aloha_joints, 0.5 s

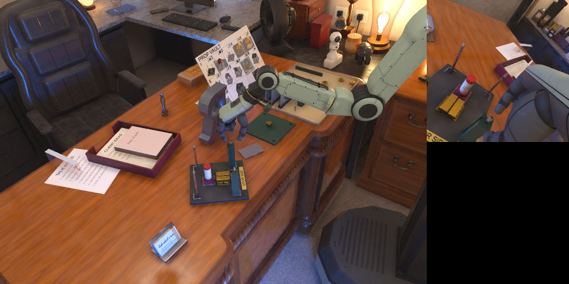R joints -15 18 95 7 -75 -9, 660 208 158, 2 3 -100, 90 43 3, 18, tips 20 30 149, 20 83 150, 8 52 88, -13 48 79. Torso joints 727. Base. Camera 272 1117 983, 35 -68 -65, -91 -40 -8
[-0.270, 0.315, 1.653, 0.129, -1.306, -0.158, 0.16, 0.020, 0.030, 0.149, 0.020, 0.083, 0.150, 0.008, 0.052, 0.088, -0.013, 0.048, 0.079, 0.727, 0.000, 0.000, 0.000]

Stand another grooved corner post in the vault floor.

[-0.117, 0.205, 1.856, 0.134, -1.408, -0.171, 0.17, 0.020, 0.030, 0.149, 0.020, 0.083, 0.150, 0.008, 0.053, 0.089, -0.013, 0.048, 0.079, 0.727, 0.000, 0.000, 0.000]
